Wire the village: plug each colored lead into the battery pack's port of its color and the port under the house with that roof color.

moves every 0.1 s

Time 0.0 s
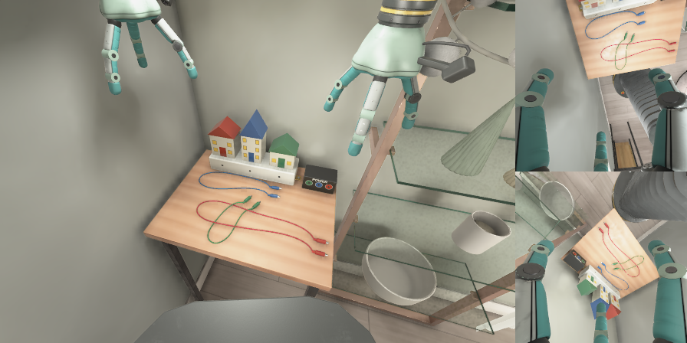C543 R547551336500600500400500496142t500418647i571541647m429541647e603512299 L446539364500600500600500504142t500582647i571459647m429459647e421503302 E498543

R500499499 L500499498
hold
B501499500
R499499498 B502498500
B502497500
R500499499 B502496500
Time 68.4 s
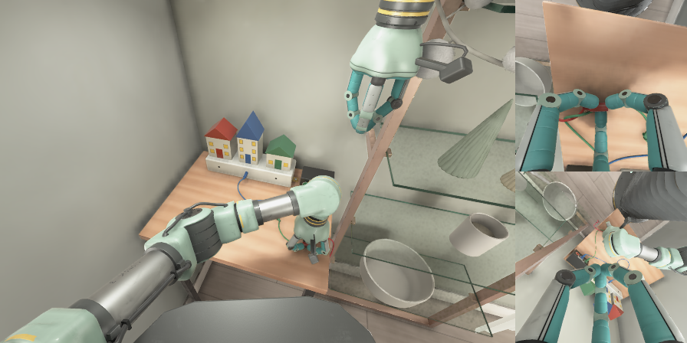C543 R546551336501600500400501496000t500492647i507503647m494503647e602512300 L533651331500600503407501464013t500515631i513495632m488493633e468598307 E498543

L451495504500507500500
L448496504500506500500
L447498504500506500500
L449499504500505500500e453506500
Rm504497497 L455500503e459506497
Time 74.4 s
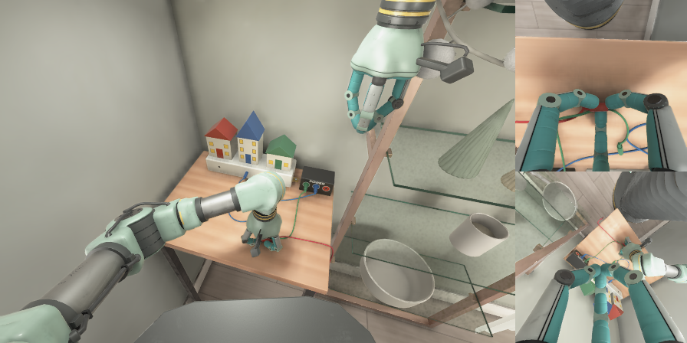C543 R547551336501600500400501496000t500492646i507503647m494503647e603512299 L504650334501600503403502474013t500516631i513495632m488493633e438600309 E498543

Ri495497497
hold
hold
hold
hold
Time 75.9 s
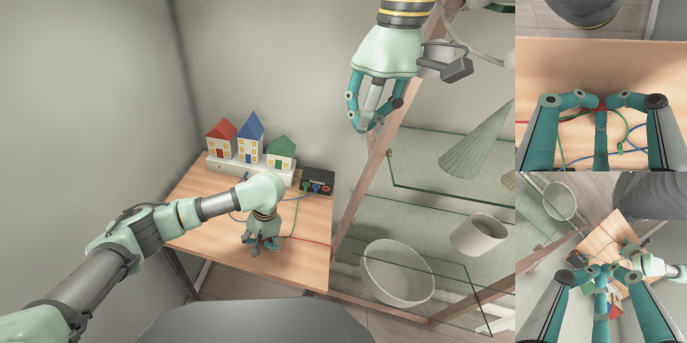C543 R547551336501600500400501496000t500492646i507503647m494503647e603512299 L504650334501600503403502474013t500516631i513495632m488493633e438600309 E498543

hold
hold
hold
hold
hold
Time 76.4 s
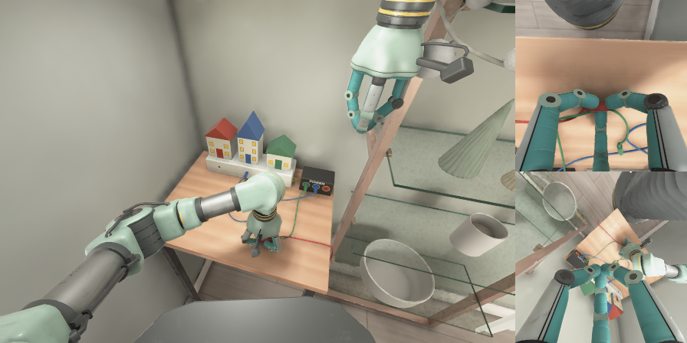C543 R547551336501600500400501496000t500492646i507503647m494503647e603512299 L504650334501600503403502474013t500516631i513495632m488493633e438600309 E498543

hold
hold
hold
hold
hold
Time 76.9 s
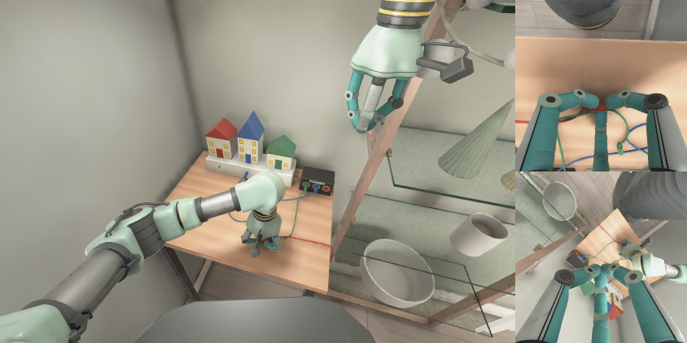C543 R547551336501600500400501496000t500492646i507503647m494503647e603512299 L504650334501600503403502474013t500516631i513495632m488493633e438600309 E498543

hold
hold
hold
hold
hold
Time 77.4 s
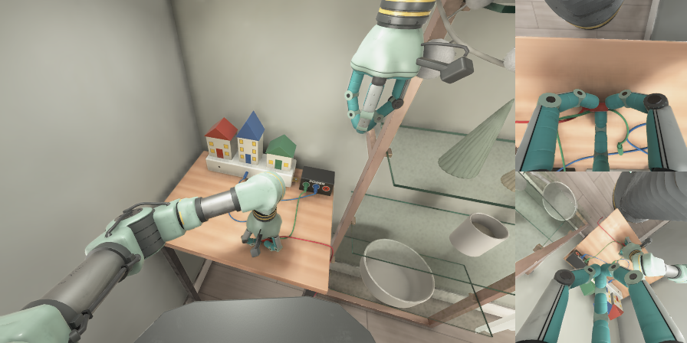C543 R547551336501600500400501496000t500492646i507503647m494503647e603512299 L504650334501600503403502474013t500516631i513495632m488493633e438600309 E498543

hold
hold
hold
hold
hold
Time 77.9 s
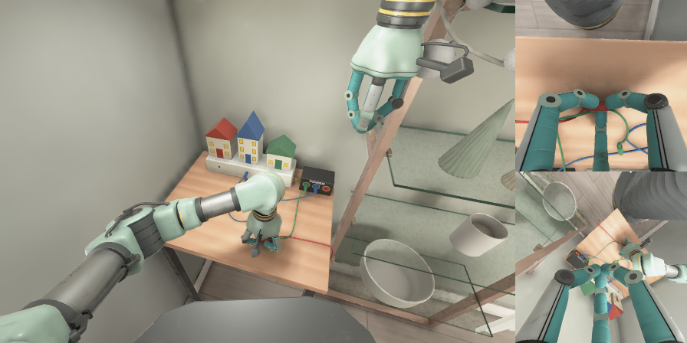C543 R547551336501600500400501496000t500492646i507503647m494503647e603512299 L504650334501600503403502474013t500516631i513495632m488493633e438600309 E498543

hold
hold
hold
hold
hold
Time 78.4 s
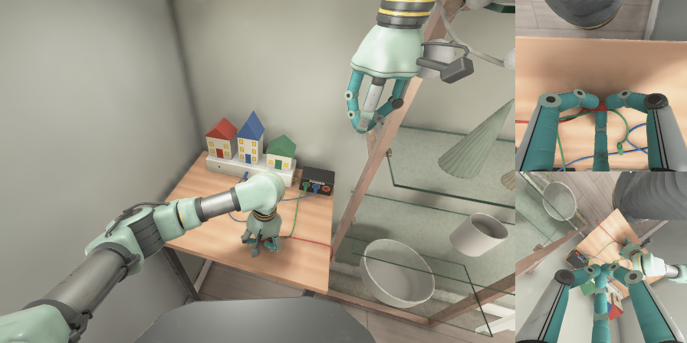C543 R547551336501600500400501496000t500492646i507503647m494503647e603512299 L504650334501600503403502474013t500516631i513495632m488493633e438600309 E498543

hold
hold
hold
hold
R500499497
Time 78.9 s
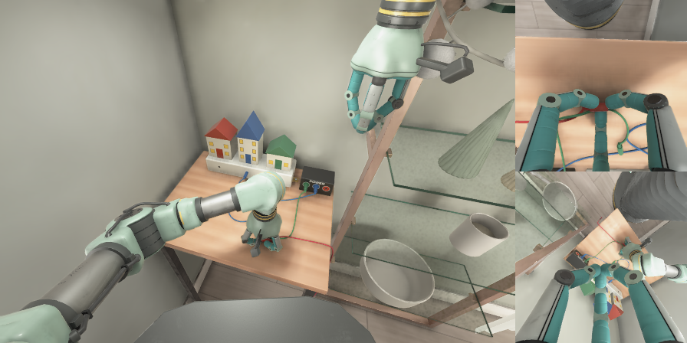C543 R547551336501600500400501496000t500492646i507503647m494503647e603512299 L504650334501600503403502474013t500516631i513495632m488493633e438600309 E498543

R502502488
R504505476
R507514461
R509523453
R509535454500500500500
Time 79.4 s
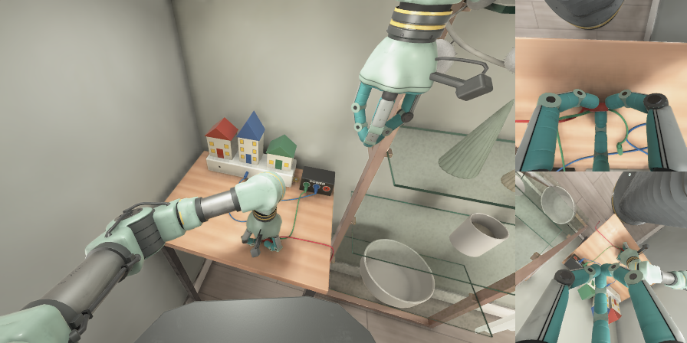C543 R548553329501600500400501496000t500492646i507503647m494503647e608515298 L504650334501600503403502474013t500516631i513495632m488493633e438600309 E498543

R500500500
hold
hold
R499499499
hold
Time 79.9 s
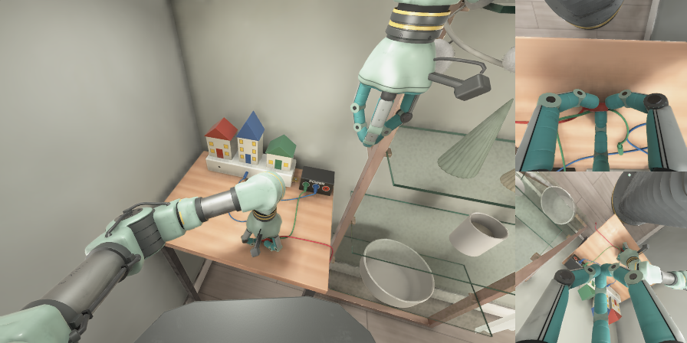C543 R548553329501600500400501496000t500492646i507503647m494503647e607515298 L504650334501600503403502474013t500516631i513495632m488493633e438600309 E498543

hold
hold
hold
hold
hold
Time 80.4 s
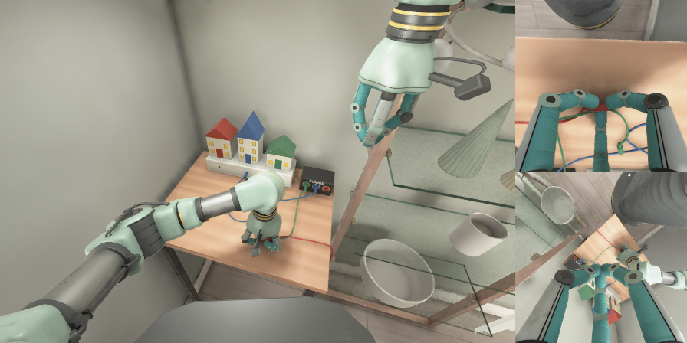C543 R548553329501600500400501496000t500492646i507503647m494503647e607515298 L504650334501600503403502474013t500516631i513495632m488493633e438600309 E498543

hold
hold
E496496
E477478
E446447
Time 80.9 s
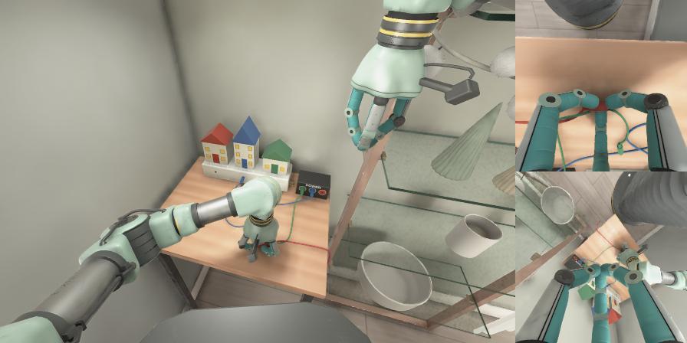C540 R544554330501600500400501491000t500492646i507503647m494503647e604516302 L500651334501600503405502470013t500516631i513495632m488493633e435601306 E495540

E411413
E383385
E371373
E376378
E399401
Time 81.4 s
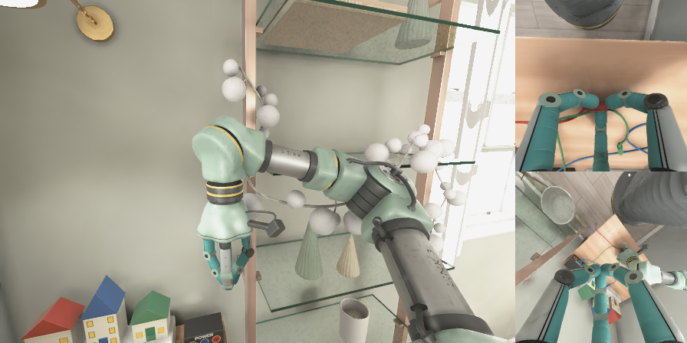C507 R479568336501600500422501437000t500492646i507503647m494503647e545529346 L441664314499600503438502422013t500516631i513495632m488493633e403614254 E462508

E434436
hold
hold
hold
hold
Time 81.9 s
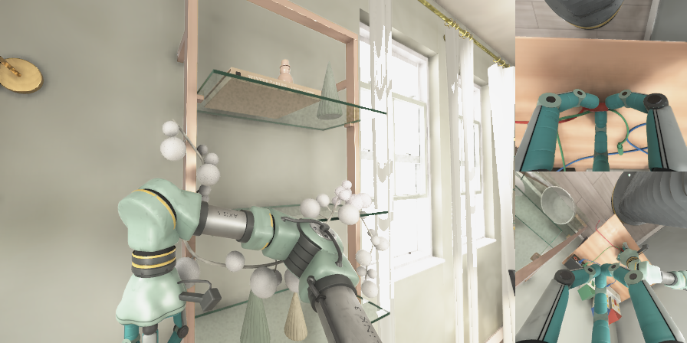C498 R461571331501600500434501425000t500492646i507503647m494503647e524533353 L427668303498600503452502412013t500516631i513495632m488493633e399618238 E452498

hold
hold
hold
hold
hold
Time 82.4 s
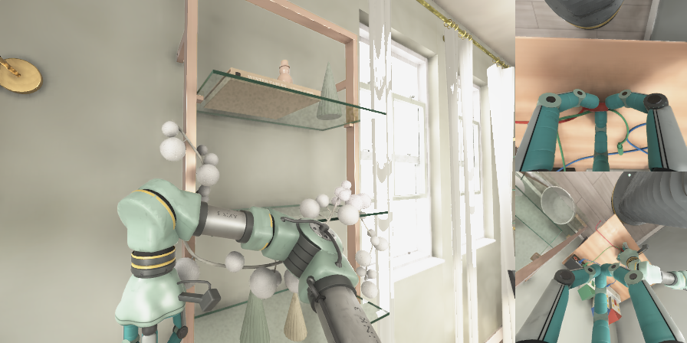C498 R461571331501600500434501425000t500492646i507503647m494503647e524533353 L427668303498600503452502412013t500516631i513495632m488493633e399618238 E452498

hold
hold
Rt500503498
hold
hold
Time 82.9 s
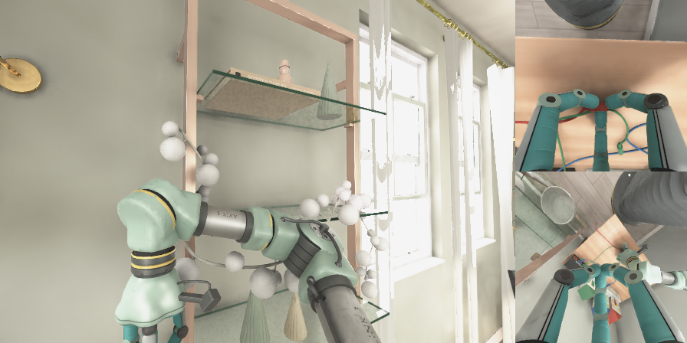C498 R461571331501600500434501425000t500491646i507503647m494503647e524533353 L427668303498600503452502412013t500516631i513495632m488493633e399618238 E452498

hold
hold
hold
L498499499 B499500498
L496499498500499500500 B498501495
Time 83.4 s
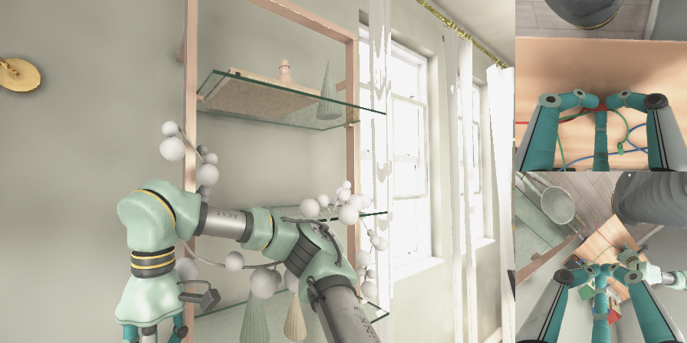C498 R461572331501600500434501425000t500491646i507503647m494503647e524533352 L427668303498600503452502412013t500516631i513495632m488493633e400618238 E452498

Rt500504499 L493498497500498500500 B497501492
L492498496500497500500 B496502489
L490497495500497500500 B495502486
Rm504497497 L487498495500496500500 B493502484
L484498494500496500500 B493502482
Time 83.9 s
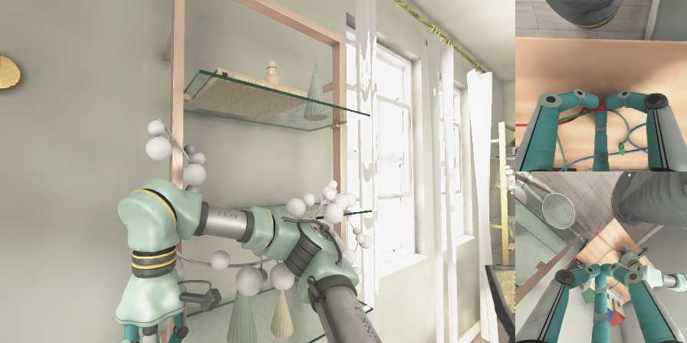C498 R461571331500600500434501425000t500492647i507503647m493503647e523533352 L422668302498600503456502410013t500516631i513495632m488493633e397617235 E452498

L482499493500495500500 B492503480
L481499493501495500500 B492503478
L479499492501494500500 B491503477
L480498491500495500500 B491503476
L480498491500494500500 B490504476
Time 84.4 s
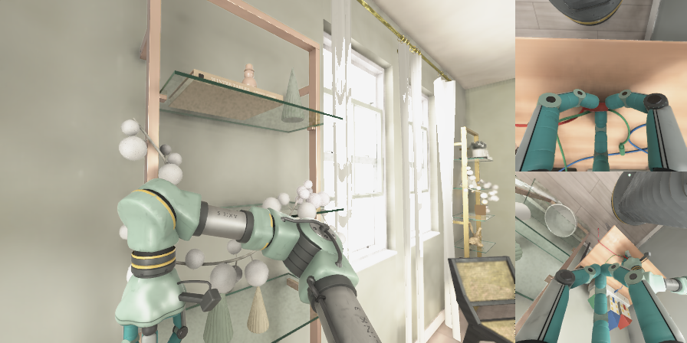C498 R461571331501600500434501425000t500492647i506503647m493503646e523533353 L414668299498600503463502407013t500516631i513495632m488493633e393617230 E452498

L479498491500494500500 B490504476
L479499490500494500500 B491503476
L480499490500495500500e495502489 B491503476
L481499491500495500500 B492503478
L483499490500495500500 B492503479
